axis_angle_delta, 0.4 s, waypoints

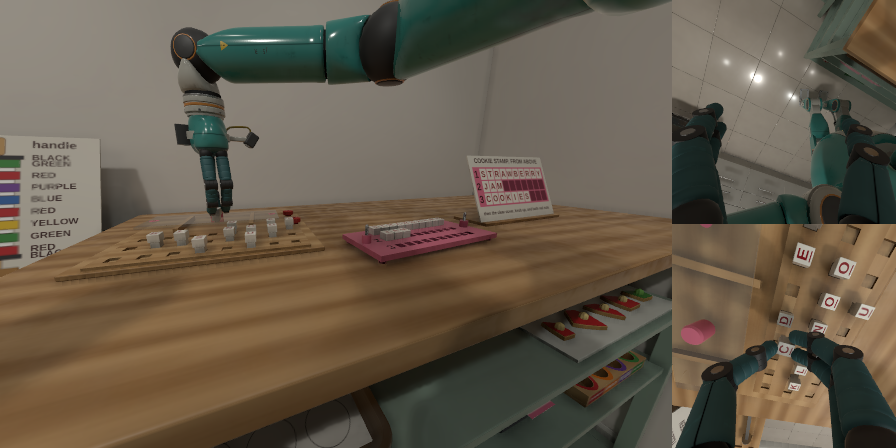R 606 -207 70, 1 0 -100, -99 16 -1, 13, tips 0 -16 144, 12 13 145, -12 15 146. L 289 332 257, 0 0 -100, 0 -100 0, 126, tips 0 75 145, 12 -74 147, -12 -74 147. Base. Head -46 14. Camera 163 -66 135, 68 -70 -24, -72 -70 0

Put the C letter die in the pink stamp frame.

right position: -8.2 -5.3 1.5; rotation: 0.00 0.22 0.98 3.5; gripper: 0.0; thumb: 0.0 0.4 -0.1; index: 0.0 -0.1 0.0; middle: 0.0 -0.5 -0.2
left position: -0.1 -0.1 0.0
base: 0.0 0.0 0.0
